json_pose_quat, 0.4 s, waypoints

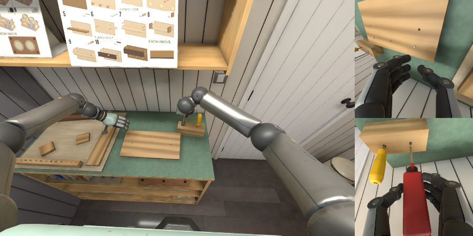R 721 -27 1077, 64 -5 -76, 10 99 2, 35, tips 0 -28 144, 23 24 145, 0 25 147, -23 25 146. L 644 362 994, 22 -51 -83, 14 86 -49, 13, tips 0 17 145, 23 -15 146, 0 -14 146, -23 -14 146. Base. Head 2 47. Camera 134 6 1640, 68 3 -73, 4 -100 0
{"right": {"position": [0.721, -0.027, 1.077], "rotation": [0.344, 0.051, 0.938, -0.009], "gripper": 0.035, "thumb": [0.000, -0.028, 0.144], "index": [0.023, 0.024, 0.145], "middle": [0.000, 0.025, 0.147], "ring": [-0.023, 0.025, 0.146]}, "left": {"position": [0.644, 0.362, 0.994], "rotation": [0.125, 0.038, 0.956, -0.262], "gripper": 0.013, "thumb": [0.000, 0.017, 0.145], "index": [0.023, -0.015, 0.146], "middle": [0.000, -0.014, 0.146], "ring": [-0.023, -0.014, 0.146]}, "base": [0.000, 0.000, 0.000], "head": [0.040, 0.820]}

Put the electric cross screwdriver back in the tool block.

{"right": {"position": [0.720, -0.028, 1.064], "rotation": [0.340, 0.050, 0.939, -0.009], "gripper": 0.020, "thumb": [0.000, 0.014, 0.121], "index": [0.023, 0.002, 0.138], "middle": [0.000, 0.001, 0.138], "ring": [-0.023, 0.003, 0.138]}, "left": {"position": [0.644, 0.362, 0.993], "middle": [0.000, -0.015, 0.146], "ring": [-0.023, -0.015, 0.146]}, "head": [0.038, 0.820]}
